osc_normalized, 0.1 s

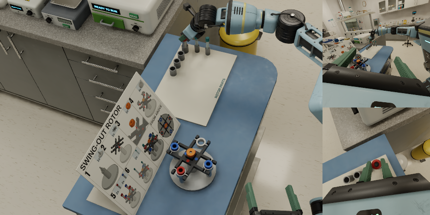R 608 -714 1002, 45 -37 -81, -64 -77 0, 26. L 425 116 1226, 6 -100 -7, -93 -3 -37, 110. Base. Camera 616 591 2296, 7 -59 -81, -99 4 -11

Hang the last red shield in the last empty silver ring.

[0.001, 0.003, 0.095, 0.000, 0.000, 0.000, 0.63, 0.000, 0.000, 0.000, 0.000, 0.000, 0.000, -1.00, 0.000, 0.000, 0.000]
